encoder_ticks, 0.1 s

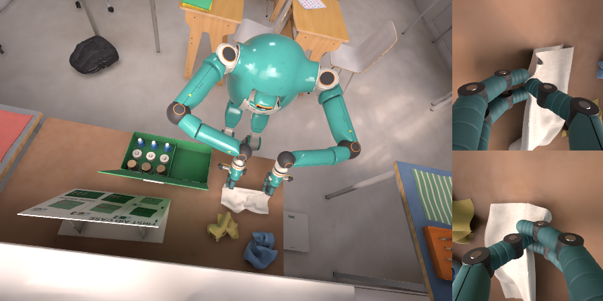R joints 95 51 -76 107 59 -79 -97, 540 -98 64, 33 -2 -94, -94 3 -33, 0, tips 0 -1 142, 12 -4 144, -12 7 144. L joints 91 49 -71 106 -123 82 78, 540 89 65, 33 0 -94, 94 -2 33, 0, tips 0 7 143, 12 -7 145, -12 -5 144. Torso joints 391. Base. Camera 846 -265 1028, -45 12 -89, -11 98 18
3126,2626,1179,3263,2715,1150,941,0,0,-1,142,12,-4,144,-12,7,144,3079,2604,1246,3260,643,2980,2935,0,0,7,143,12,-7,145,-12,-5,144,391,0,0,2048

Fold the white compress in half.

3104,2631,1164,3315,2658,1146,994,0,0,15,132,12,-19,135,-12,-4,139,3059,2611,1225,3315,586,2981,2989,0,0,-11,133,12,9,137,-12,8,138,391,0,0,2048
